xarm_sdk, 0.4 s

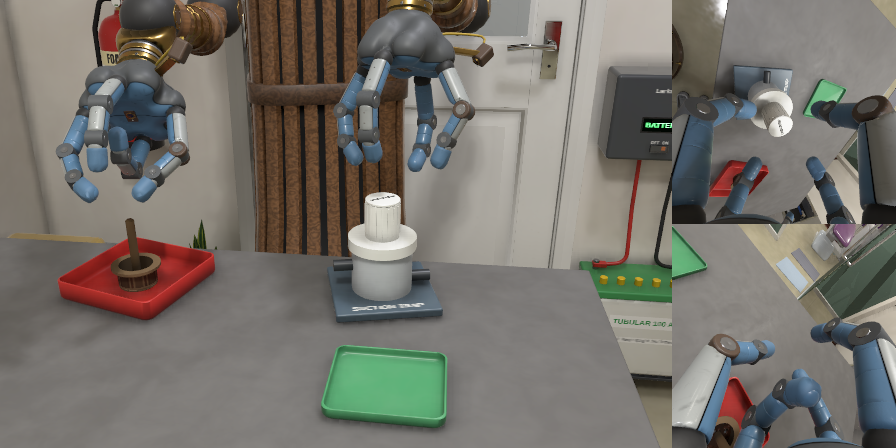R 717 -313 191, 81 -9 -59, -11 -99 -1, 39, tips 0 -30 179, 59 0 179, 0 29 178, 26 0 114. L 652 31 198, 37 -14 -92, 59 80 12, 99, tips 0 59 178, 60 0 178, 0 -59 179, -59 0 179. Camera 1486 -118 470, -91 8 -40, 9 100 -1
right.set_servo_cartesian([716.5, -313.1, 191.4, -179.5, -54.2, -6.8])
right.set_gripper_position(171)
right.move_thumb(0.0, -29.8, 178.9)
right.move_index(59.2, 0.0, 179.1)
right.move_middle(0.2, 29.2, 178.5)
right.move_ring(26.0, 0.0, 113.7)
left.set_servo_cartesian([651.8, 31.1, 198.5, 172.7, 22.0, 140.8])
left.set_gripper_position(430)
left.move_thumb(0.0, 59.3, 178.5)
left.move_index(60.0, -0.4, 178.5)
left.move_middle(-0.1, -59.2, 178.9)
left.move_ring(-59.2, 0.3, 178.8)

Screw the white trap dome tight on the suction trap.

right.set_servo_cartesian([716.6, -313.2, 191.3, -179.5, -54.1, -6.9])
right.move_thumb(0.0, -29.6, 178.9)
right.move_index(59.3, 0.0, 179.1)
right.move_middle(0.2, 29.3, 178.5)
right.move_ring(25.7, 0.0, 113.8)
left.set_servo_cartesian([630.7, 53.5, 208.3, 166.3, 36.3, 138.0])
left.set_gripper_position(432)
left.move_thumb(0.0, 59.3, 178.3)
left.move_index(60.1, -0.3, 178.4)
left.move_middle(-0.3, -60.1, 178.8)
left.move_ring(-59.6, 0.2, 178.6)
